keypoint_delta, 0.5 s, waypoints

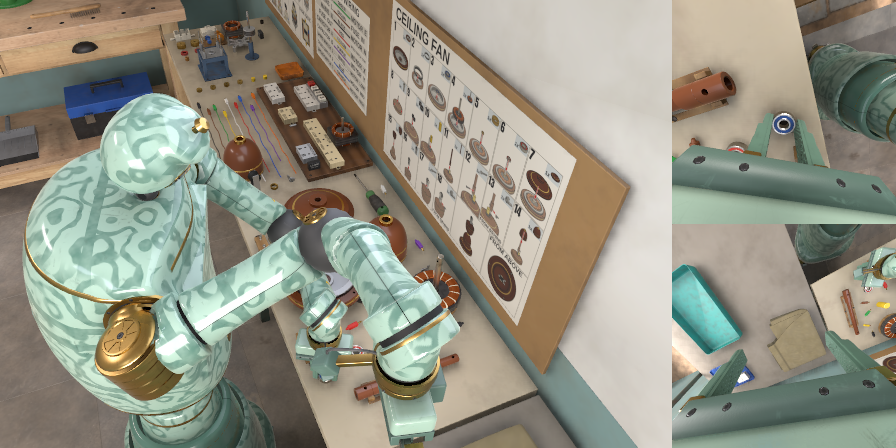R 70 669 335, 0 100 0, -13 0 99, 110. L -28 1086 665, 0 100 -1, -99 0 16, 30. Base. Camera 1103, 0 70 72, 100 1 0

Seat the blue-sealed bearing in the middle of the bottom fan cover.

R500500500501500500500501500 L500439533508499495489499505 B500500500
